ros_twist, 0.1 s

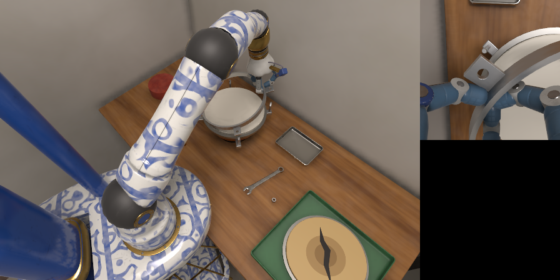R 542 329 961, 16 -7 -98, -98 7 -16, 1, tips 0 -12 132, 5 6 132, -5 5 132. Base. Camera 191 -252 1642, 13 54 -83, 94 -33 -7

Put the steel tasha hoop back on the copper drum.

twist: {linear: {x: 0.006, y: 0.001, z: -0.037}, angular: {x: 0.03, y: -0.04, z: 0.00}}
gripper: {position: 0.007}
thumb: {thumb_x: 0.000, thumb_y: 0.000, thumb_z: 0.000}
index: {index_x: 0.000, index_y: 0.000, index_z: 0.000}
middle: {middle_x: 0.000, middle_y: 0.000, middle_z: 0.000}
cmd_vel: {linear: {x: 0.000, y: 0.000}, angular: {z: 0.00}}
